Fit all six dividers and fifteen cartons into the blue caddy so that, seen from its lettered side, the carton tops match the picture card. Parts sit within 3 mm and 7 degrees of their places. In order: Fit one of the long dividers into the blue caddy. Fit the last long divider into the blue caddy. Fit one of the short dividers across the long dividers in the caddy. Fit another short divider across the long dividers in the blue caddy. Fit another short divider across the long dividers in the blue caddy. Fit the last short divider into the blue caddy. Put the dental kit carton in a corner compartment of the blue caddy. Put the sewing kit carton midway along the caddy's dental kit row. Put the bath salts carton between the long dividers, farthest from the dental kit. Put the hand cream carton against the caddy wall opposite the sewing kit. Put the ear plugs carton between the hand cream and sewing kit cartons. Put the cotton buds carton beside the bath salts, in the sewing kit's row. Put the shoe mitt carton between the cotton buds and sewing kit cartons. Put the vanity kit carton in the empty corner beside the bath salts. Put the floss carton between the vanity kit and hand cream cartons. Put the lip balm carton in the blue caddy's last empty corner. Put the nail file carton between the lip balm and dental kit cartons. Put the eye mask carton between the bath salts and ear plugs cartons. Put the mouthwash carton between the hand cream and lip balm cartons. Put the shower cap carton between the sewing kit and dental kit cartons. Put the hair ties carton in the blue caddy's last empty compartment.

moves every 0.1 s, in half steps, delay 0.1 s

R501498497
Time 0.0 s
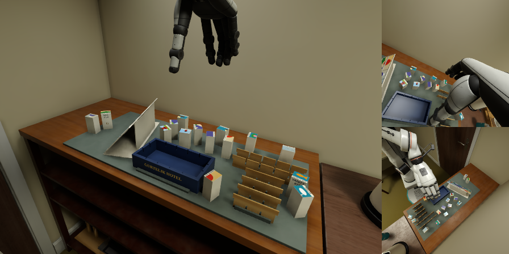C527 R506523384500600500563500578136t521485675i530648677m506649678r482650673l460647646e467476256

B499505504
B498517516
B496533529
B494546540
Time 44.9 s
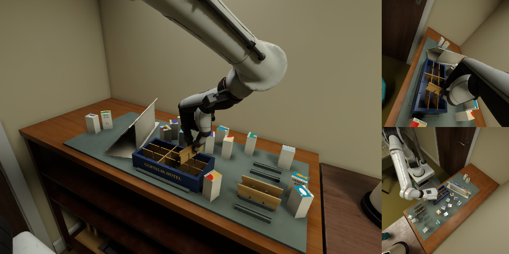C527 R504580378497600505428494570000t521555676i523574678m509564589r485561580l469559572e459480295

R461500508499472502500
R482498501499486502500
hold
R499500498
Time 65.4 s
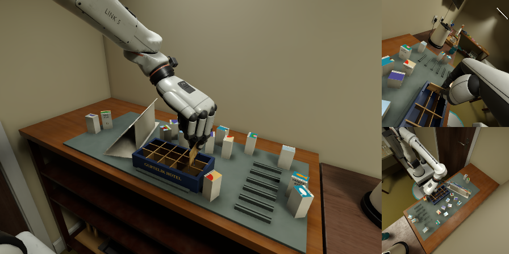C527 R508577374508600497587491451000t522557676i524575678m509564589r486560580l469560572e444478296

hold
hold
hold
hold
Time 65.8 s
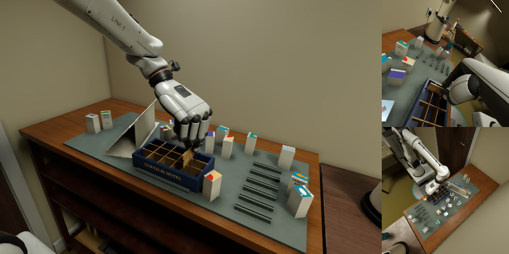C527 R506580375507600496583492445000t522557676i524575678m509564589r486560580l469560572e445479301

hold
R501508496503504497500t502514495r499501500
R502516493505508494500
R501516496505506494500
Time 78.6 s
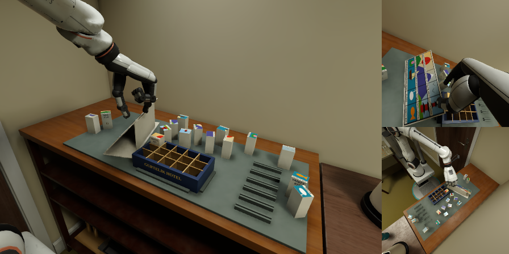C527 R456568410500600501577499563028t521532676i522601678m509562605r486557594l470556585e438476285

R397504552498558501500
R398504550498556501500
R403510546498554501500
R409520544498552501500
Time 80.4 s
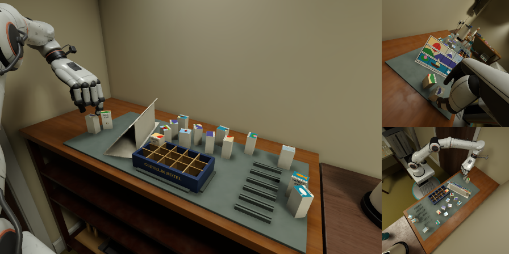C527 R406581435501600500595499470028t521532676i522601678m509562605r486557594l470556585e411512345

hold
hold
R502504499
R502510499502502501500
R502520499
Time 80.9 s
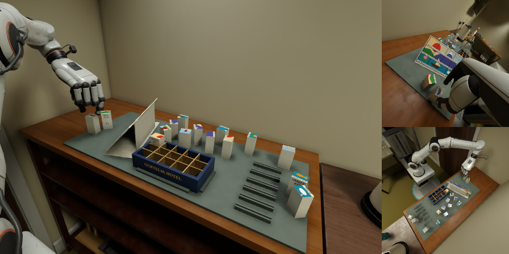C527 R406581435501600500595499470028t521532676i522601678m509562605r486557594l470556585e412512345

R501526498t500503500i499498500
R501524498i500498500
R501514498500500500500t501506499i501495499m500500497r500501497l500500497
Rt500503500i500496500m500500501r499500500l500499500
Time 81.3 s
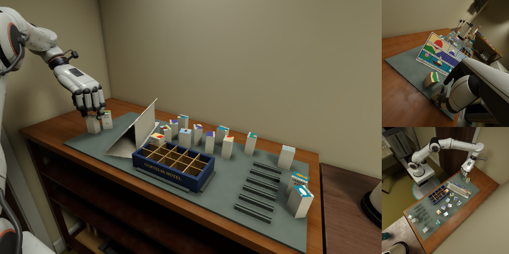C527 R406587436500600501595500469026t521534676i521600678m509562605r486557594l470556585e412513345

Rt500503500m500500501r500500501
R499498498t500502501i499498501l500500501
Rt500503500i500496500
Rt500499500i500499500
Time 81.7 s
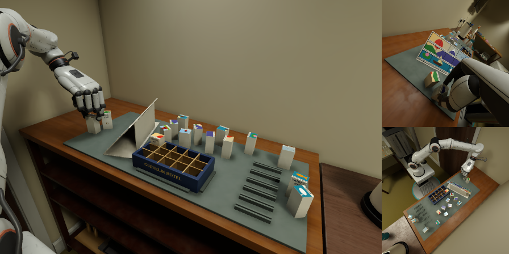C527 R406587436500600501595500469020t521538676i522597678m509562605r486557594l470555585e412513346

Rt500503499i500495499m500500499r500500499
Rt500507498i500492498m500500496r500500496l501501497
R501494498t501510498i501490498m500499495l501501496
R501484498m500500495r500500496
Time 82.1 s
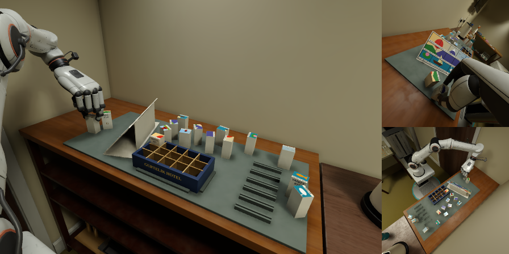C527 R406587436500600501595500469018t521538676i522594678m509562604r486557593l470556584e411513346

R503468495500498500500m500500495r500500496l501501496
R510442493500492500500m500500496r500500496
R517422488500484500500m500500496r500501496l500501497
R532414482502470501500m500500496r500501496l500501497
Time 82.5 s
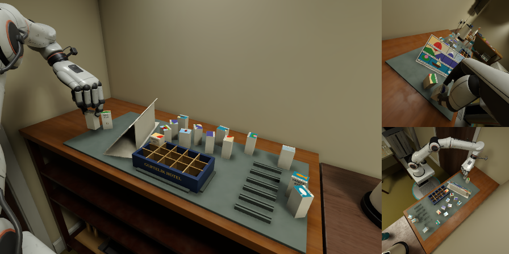C527 R406583436500600500595500470017t522539676i522594678m509562598r486557588l470557579e412511344

R545418476502456501500
R554420471502450501500m500500496r499501496l500501497
R557422468503446503500
R561432467503442503500m500501497r499501497l500501497
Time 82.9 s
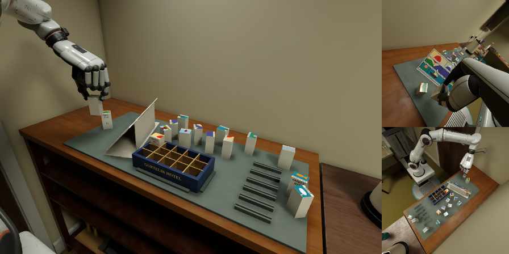C527 R416563431499600501600501501017t522539676i522594678m509562593r486558583l470558575e420493328

R565450466503440503500
R565472466503438503500m500502498r500502498
R565488466503438503500
R567496465503438503500
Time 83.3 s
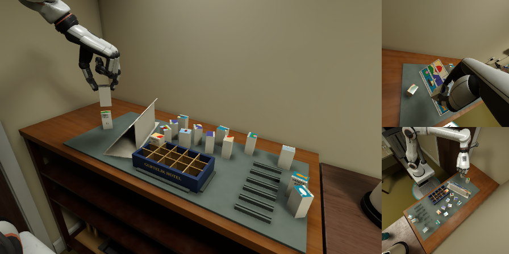C527 R427553425496600501592504540018t522539676i522594678m509563590r486559580l469559573e432480305

R569496466503436503500
R565496468503440503500
R560498471501448504500
R555498475501452504500
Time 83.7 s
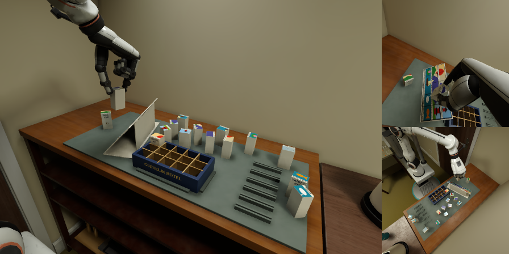C527 R443553417493600498558506581018t522539676i522594678m509564589r486560580l469559572e438476286

R554498477501454504500
R550496479501458502500
R550498479501458502500
R549500477499456502500
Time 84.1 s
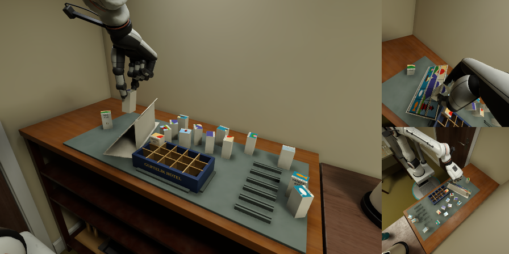C527 R454553412492600495526507596018t522539676i522594678m509564589r486560580l469559572e439476281

R551500476499456502500
R549498477499456502500
R553498475499450502500
R554500473496446501500
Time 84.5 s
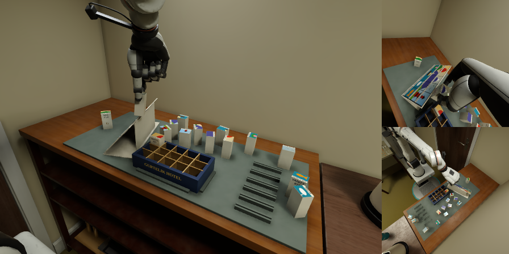C527 R463553408492599492497508600018t522539676i522594678m509564589r486560580l469559572e441476284

R558504472494444502500
R564508470494440502500
R567526467494436502500
R565546468492436500500
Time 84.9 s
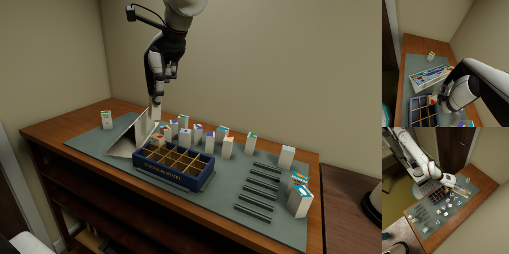C527 R475553402496599488457509590018t522539676i522594678m509564589r486560580l469559572e448478294

R563566468492438500500
R558576470492442500500
R544564474493456498500
R528542483495472497500
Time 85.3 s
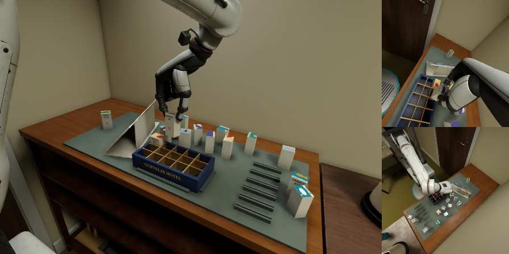C527 R491566395503599484418511557018t522539676i522594678m509564589r486560580l469559572e460483308

R514522490496484499500
hold
hold
hold
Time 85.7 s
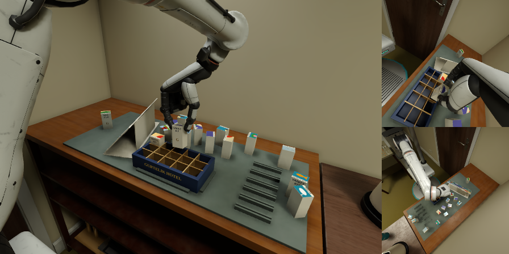C527 R495572393505598483411512545018t522539676i522594678m509564589r486560580l469559572e464486312

hold
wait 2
R499500496
hold
hold
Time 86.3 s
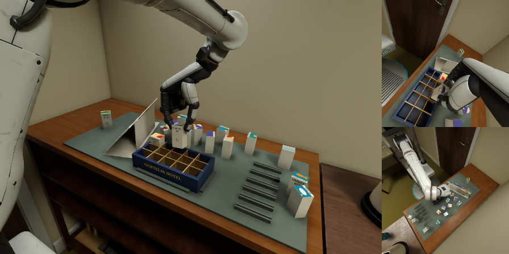C527 R495572393505598482411513545018t522539676i522594678m509564589r486560580l469559572e463486312

hold
R499504498502500499500
R499510496
R499512496
R499510498
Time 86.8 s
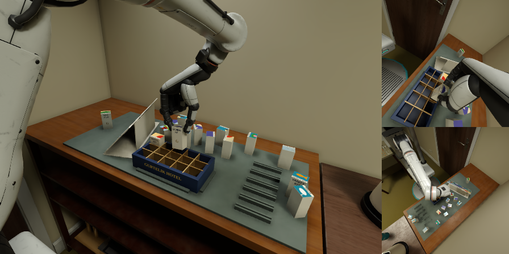C527 R495573393506598483411513545018t522539676i522594678m509564589r486560580l469559572e463486312

R498508501
R499506502502498499500
R500510494511498503500
R505516482521500506500
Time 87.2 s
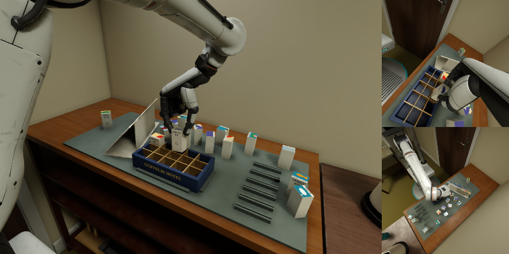C527 R495575393506598483411513544018t522539676i522594678m509564589r486560580l469559572e464486313

R507528475525502507500
R506538477523500506500
R504538486514500504500
R501530496t500507499i501494499r500501500
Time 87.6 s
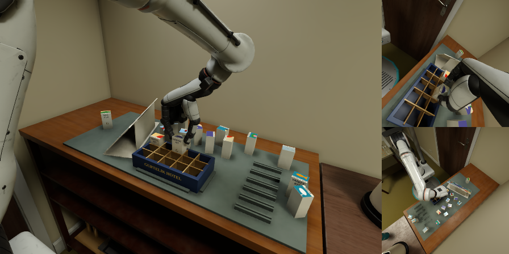C527 R495582390501600499411502545018t522539676i522594678m509564589r486560580l469559572e463484307

R499518498t500502500i500498500
R499508498t500499500i500501500r500499500
R499500498t500498500i500501500r500499500
Rt500498500i500502500
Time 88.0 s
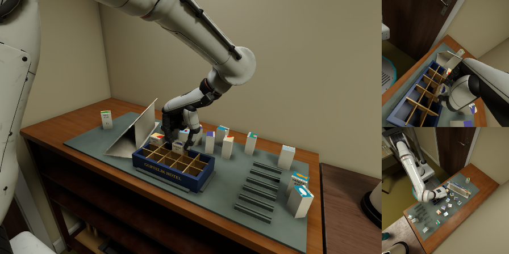C527 R496587390500600501411500545020t522538676i522595678m509564589r486560580l469559572e464484307

Rt500497500i500502500
Rt500496500i500504500
Rm500499504r500499503l500499502
Rm500498509r500496504l501496504
Rt500499500i500501500m500497511r500498508l500499506
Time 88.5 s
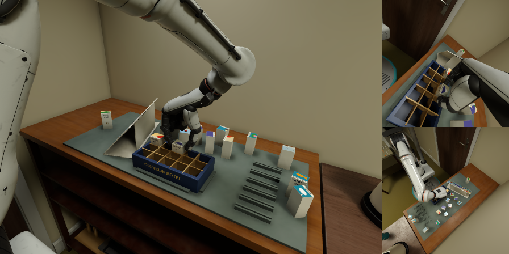C527 R495587390500600501411500545025t521535676i522598678m509564589r486560580l469559572e464484307

R499488498t500499500m500499510l500499504
R499474498t500498500i500501500m499500507r500499505l500501505
R495466510500506500500m499500503r500500503l501498506
R485470526500514500500m500501503r500500503l501498504
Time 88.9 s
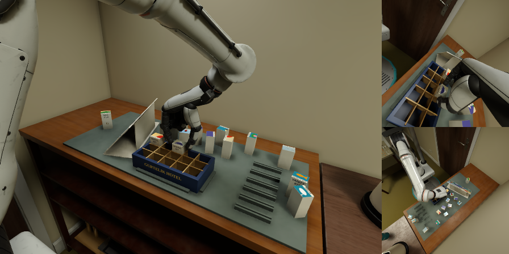C527 R495585390500600501411500545026t521533676i522600678m509561602r486557588l469557578e463484306

R470482553500530500500m500501502r500500503l501499504
R457492578500544500500r500500503
R450498589500548500500
R450498589502550499500r499501502
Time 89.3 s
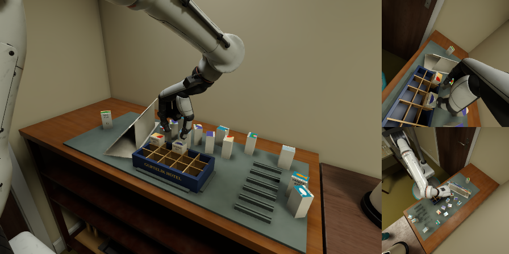C527 R490580401500600500423500563028t521532676i522601678m509562605r486556592l470556584e460483307

R461498570502540499500
R475498543504526499500
R487498519
R495498504504504501500
